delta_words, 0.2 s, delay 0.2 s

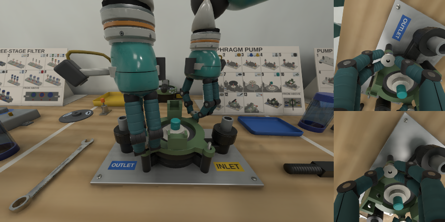R 78 130 276, -1 100 1, 58 1 -82, 15, tips 0 -17 144, 12 16 145, -12 15 145. L -42 130 161, 1 100 -1, -35 2 94, 16, tips 0 17 145, 12 -17 146, -12 -16 146. Base. Head 0 25. Camera 215, 0 42 91, 100 0 0

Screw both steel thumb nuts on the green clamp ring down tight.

R right 2 near 1 tipnear 1 cw 53 close 15t500513495i500491497m500491497 L right 2 up 1 near 1 tipaway 1 cw 53 tipright 1 close 16t500489496i500510497m500508497 B500500500 E501500
